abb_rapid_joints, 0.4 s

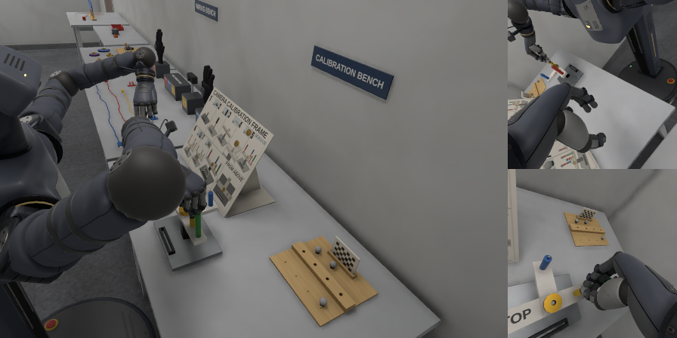R joints 141 35 -111 133 101 -97 132, 380 -167 160, 0 0 -100, 70 -71 0, 0, tips 16 40 124, 24 54 126, 6 53 126, -10 40 64, -21 39 58. L joints 110 75 -89 101 137 -101 -73, 384 329 172, 0 -1 -100, 35 94 0, 46, tips 15 -16 125, 24 -77 125, 6 -77 125, -10 -41 66, -21 -39 60. Torso joints 541. Base. Camera 192 -737 683, 44 70 -55, 87 -49 8
T_ROB_R: MoveAbsJ [141.4,35.2,-111.4,133.5,100.6,-97.1,132.2], vmax, fine, tool0;
T_ROB_R: g_MoveTo 0.0;
T_ROB_R: Set_thumb [15.5,39.8,124.1];
T_ROB_R: Set_index [23.9,54.4,125.6];
T_ROB_R: Set_middle [6.0,53.3,125.6];
T_ROB_R: Set_ring [-9.7,40.2,64.0];
T_ROB_R: Set_little [-21.2,39.0,57.6];
T_ROB_L: MoveAbsJ [110.4,74.9,-88.5,100.6,137.3,-101.4,-72.7], vmax, fine, tool0;
T_ROB_L: g_MoveTo 46.0;
T_ROB_L: Set_thumb [14.6,-16.3,124.7];
T_ROB_L: Set_index [24.0,-77.4,125.1];
T_ROB_L: Set_middle [6.4,-77.2,125.3];
T_ROB_L: Set_ring [-10.0,-40.5,66.1];
T_ROB_L: Set_little [-21.1,-39.3,59.6];
Set_torso [540.5];
Set_base [0.0,0.0,0.0];

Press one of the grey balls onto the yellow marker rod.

T_ROB_R: MoveAbsJ [140.6,34.9,-112.0,133.7,100.1,-96.5,132.5], vmax, fine, tool0;
T_ROB_R: Set_thumb [15.5,44.8,122.6];
T_ROB_R: Set_index [23.9,51.3,124.9];
T_ROB_R: Set_middle [6.0,50.4,124.0];
T_ROB_R: Set_ring [-9.7,41.2,62.0];
T_ROB_R: Set_little [-21.2,40.0,56.7];
T_ROB_L: MoveAbsJ [110.4,74.5,-88.5,100.2,137.3,-101.5,-72.7], vmax, fine, tool0;
T_ROB_L: g_MoveTo 46.1;
T_ROB_L: Set_index [24.0,-77.5,125.1];
T_ROB_L: Set_middle [6.4,-77.1,124.9];
T_ROB_L: Set_ring [-10.1,-40.8,66.0];
T_ROB_L: Set_little [-21.4,-39.3,58.9];
Set_torso [539.5];
